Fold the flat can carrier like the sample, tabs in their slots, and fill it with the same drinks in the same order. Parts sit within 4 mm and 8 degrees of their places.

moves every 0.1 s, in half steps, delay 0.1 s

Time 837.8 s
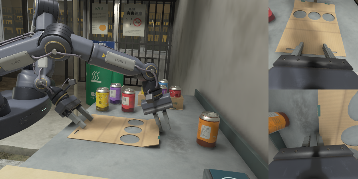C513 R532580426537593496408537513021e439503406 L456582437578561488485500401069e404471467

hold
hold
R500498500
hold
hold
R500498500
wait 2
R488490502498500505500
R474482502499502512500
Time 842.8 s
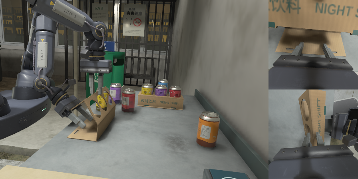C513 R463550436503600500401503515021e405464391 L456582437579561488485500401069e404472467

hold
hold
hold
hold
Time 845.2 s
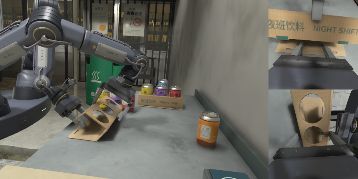C513 R474568434452587507414451512110e434494399 L456582437578561488485500401069e404472467

hold
R503504501
hold
R503502501499500498500
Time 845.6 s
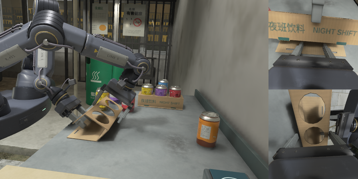C513 R473569434450586508415449512110e435496399 L456582437578561488485500401069e404472467

R503502501499500498479
R501500502 L494528506
R500500500 L492528506
R500500500
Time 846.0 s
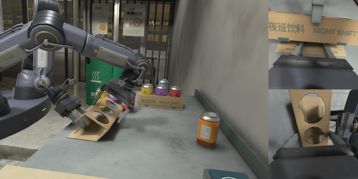C513 R473569434450586507415449512110e435496399 L456582437579561488485500401069e404472467

hold
R496500502499502494500
R492500502497502490500 L494524506
R488498502497502486500 L486510507
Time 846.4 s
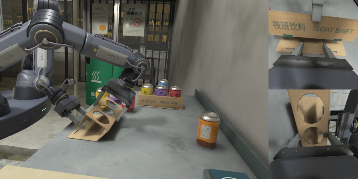C513 R473569435451587507414451512096e434494399 L455582437579561488485500401069e404472467

R484498504498502483500 L475496509
R480498504497502477500 L468490508502500508500
R475498504495500473500 L463492506502500508500
R473498505496500471500 L463496506501500506500
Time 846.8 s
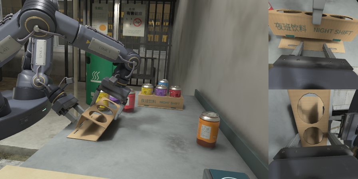C513 R470569435462592506409462514096e428486395 L451581438576564489485500401069e402469469

R475500504497500472500 L467502506500500504500
R477502503495500473500 L475506504500500504500
R480504504496500475500 L483510502
R484504504497500477500 L490512503
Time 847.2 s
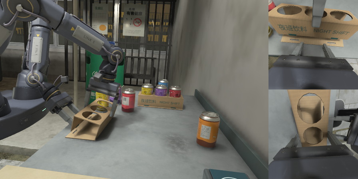C513 R465569436482598503403482515096e419475393 L444581439574567489485500401069e400467469

R488504502497498481500 L496510502501500502500
R488502502498500488500 L498506501
R488502502499500494500
R481502503
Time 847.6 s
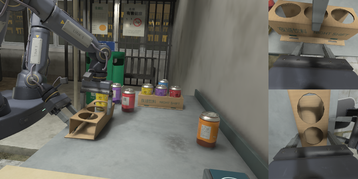C513 R462569436495600501401495515096e414470393 L443582439573568489485500401069e400468468

R475502504499500498500e490496494
R473502505
R478502505
R486502503500500500504
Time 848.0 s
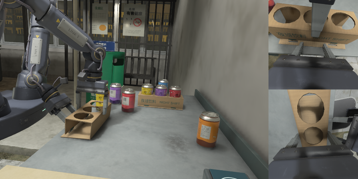C513 R458570437497600501401497515096e411469392 L443582439573567489485500401069e400468469

hold
R492502502
hold
hold
hold
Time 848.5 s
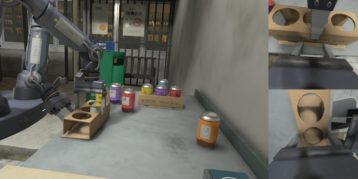C513 R457570437498600501401498515096e410468392 L443582439573568489485500401069e400468469

R492504502
R488506504
R488510504
R490512503500500504500
R492514502
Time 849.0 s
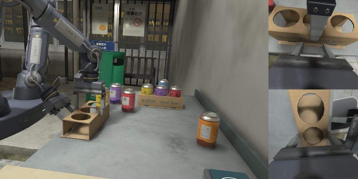C513 R456571437499600500401499515096e410468392 L443582439573568489485500401069e400468469

R492514502
R492520502
R492522502
R492522502
